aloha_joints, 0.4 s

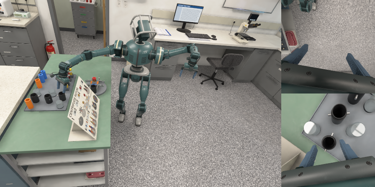R joints 83 54 -69 45 -110 79 18, 595 -579 118, 29 -16 -94, -49 -87 0, 65. L joints 11 115 4 100 117 -101 11, 336 473 284, 0 0 -100, 0 100 0, 110. Torso joints 379. Base. Camera 1546 64 1034, -76 1 -65, -9 99 13
[0.197, 2.007, 0.072, 1.737, 2.047, -1.757, 0.186, 1.00, 1.449, 0.945, -1.200, 0.785, -1.922, 1.387, 0.320, 0.59, 0.379, 0.000, 0.000, 0.000]

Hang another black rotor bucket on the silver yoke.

[0.195, 2.007, 0.073, 1.737, 2.048, -1.757, 0.186, 1.00, 1.454, 0.917, -1.204, 0.730, -1.931, 1.367, 0.297, 0.59, 0.379, 0.000, 0.000, 0.000]
